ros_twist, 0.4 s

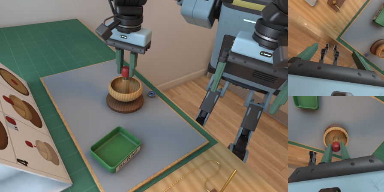R 501 -308 120, 1 0 -100, 16 -99 0, 25. L 502 -10 176, 0 0 -100, 0 -100 0, 110. Base. Camera 908 -41 426, -70 -35 -63, -51 86 9

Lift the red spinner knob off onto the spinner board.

right_twist: {linear: {x: 0.000, y: -0.001, z: 0.014}, angular: {x: 0.00, y: 0.00, z: 0.00}}
right_gripper: {position: 0.000}
left_twist: {linear: {x: 0.000, y: 0.000, z: 0.000}, angular: {x: 0.00, y: 0.00, z: 0.00}}
left_gripper: {position: 0.110}
cmd_vel: {linear: {x: 0.000, y: 0.000}, angular: {z: 0.000}}
